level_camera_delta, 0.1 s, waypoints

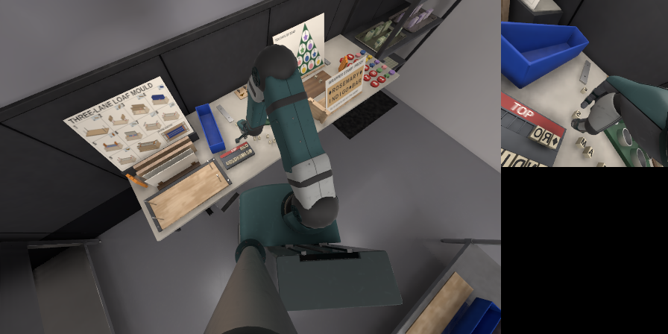R -40 817 532, 3 100 2, -43 -1 90, 16, tips 15 25 125, 15 69 125, 6 44 74. Base. Head -3 68. Camera 893, 0 93 37, 100 0 0

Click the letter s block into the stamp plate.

R505510530500502499499t500500499i501500499m500500500 B500500500 E496497
